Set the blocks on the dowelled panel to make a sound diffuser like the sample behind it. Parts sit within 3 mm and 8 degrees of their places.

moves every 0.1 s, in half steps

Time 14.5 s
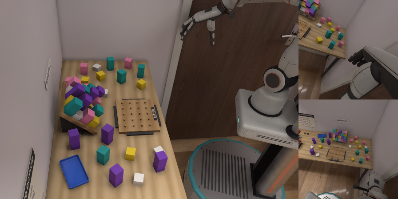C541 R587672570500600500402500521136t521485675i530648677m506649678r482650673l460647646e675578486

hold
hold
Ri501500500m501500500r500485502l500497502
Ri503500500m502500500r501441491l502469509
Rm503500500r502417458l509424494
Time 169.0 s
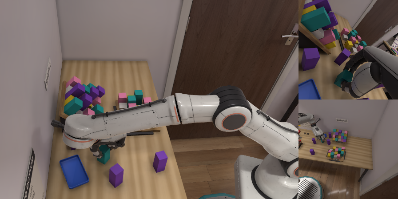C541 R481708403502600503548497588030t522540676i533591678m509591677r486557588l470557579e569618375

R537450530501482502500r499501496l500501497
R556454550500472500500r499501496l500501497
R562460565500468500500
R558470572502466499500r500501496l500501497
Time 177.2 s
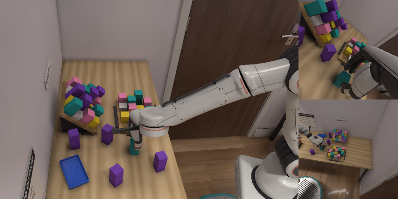C541 R510705416500600503485497599045t521534676i533600678m509600678r486556591l470554582e605586380

R502438501500502500500r500500503l501501502
R501460502501504502500r500501502
R502490501l500501501
R502514501l500501501
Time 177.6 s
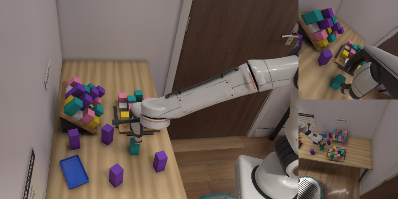C541 R511699416499600503487497599046t521533676i533600678m509600678r486557594l470555584e610584380

R502522501
R502514501
hold
hold
hold
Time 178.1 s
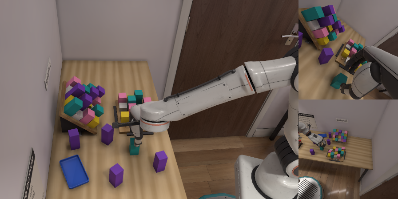C541 R511702416500600503487497599046t521533676i533600678m509600678r486558594l470555584e608585380

R502516499
R502534501
R502540501500498500500
R501532502t500503500i500497500m500497500
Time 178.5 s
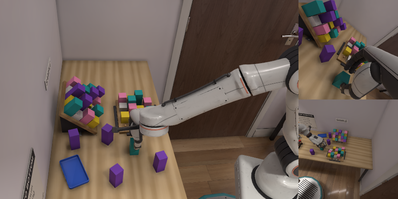C541 R511708416500600503487497599046t521533676i533600678m509600678r486558594l470555584e605586380

R502520501t500505500i500495500m500495500
R502510501i500495500m500495500
Rt500504500i500495500m500495500
Rt500504500i500495500m500495500
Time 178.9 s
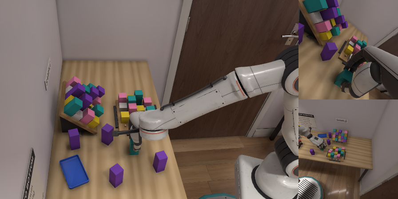C541 R511711416500600503486497599035t521538677i533594678m508594678r486558594l470556584e603587380

R502498499t500499500i500495500m500495500
Rt501505499i500497499m500497499
Rt502519495i499493498m500493497r500500497l501500497
Rt503532490i498488496m500489495r500500496
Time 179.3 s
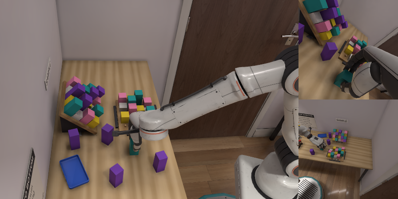C541 R511711416500600503486497599032t521539677i534592678m509591678r486558593l470556584e603587380

Rt503534489i498485495m500486494r500500496l501501496
R502494501t503533489i498484495m499485494r500500496l501501496
R502488501r500500496
R500472506r500501496l500501497
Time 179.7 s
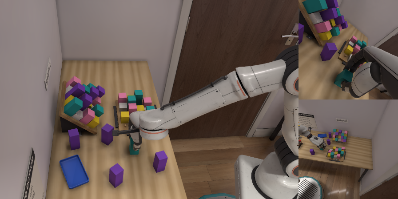C541 R511710416500600503486497599030t521540676i534591678m509591678r486557587l470557578e604586380

R496456516500498500500r500501496l500501497
R488444542
R479444570500498500500r500501496l500501497
R471452586501498502500
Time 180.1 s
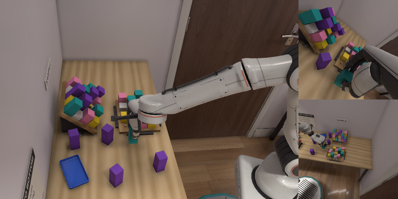C541 R508700425500600503485497599030t521540676i533591678m508591678r486558583l470558575e607585383

R468462593501498502500
R473472586501498502500r499502498l500501498
R476482576502498501500
R484500552502498501500
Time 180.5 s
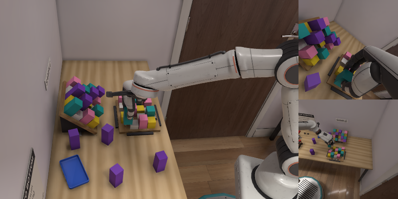C541 R501693444499600503483497599030t521540676i533591678m508591678r486560580l469559572e603587388

R492514525
R498512509
hold
hold
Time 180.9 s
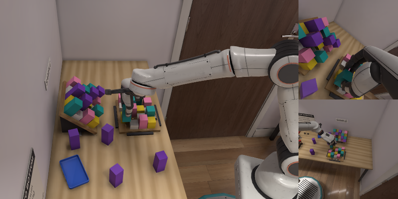C541 R500696447499600503483497598030t521540676i533591678m508591678r486560580l469559572e602588390

hold
R501502496502500501500
R500506492504498501500
R500508494504498501500
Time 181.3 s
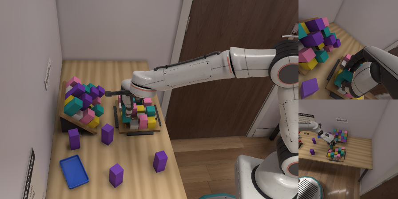C541 R499696447498600505482495598030t521540676i533591678m508591678r486560580l469559572e601588389

R501510498
R502520501
R501528502
R502530501
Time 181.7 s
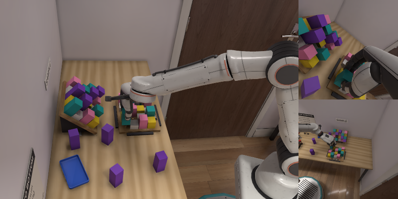C541 R499701447498600506482494598030t521540676i533591678m508591678r486560580l469559572e599589390

R506528500t502525493i498488497m500488496
R506526500t501509498i499496499m500496499
R502522501t500499500i500501500m500501500
R502510499
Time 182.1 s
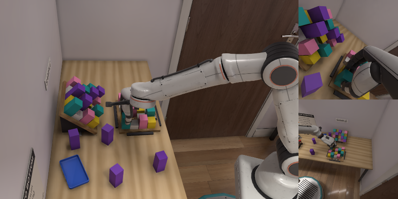C541 R500707447498600506482494598032t521539676i533593678m509592678r486560580l469559572e597591390

hold
R502498499
hold
Rt500498500i500503500m500503500
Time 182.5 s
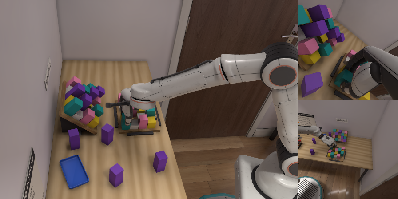C541 R500707447498600506482494598034t521538676i533593678m509593678r486560580l469559572e597591390

Rt500497500i500504500m500504500
Rt500496500
Rt500498500m500502500r501499502l500498503
R502494499t500498500i500502500m500503500r501495505l500498505
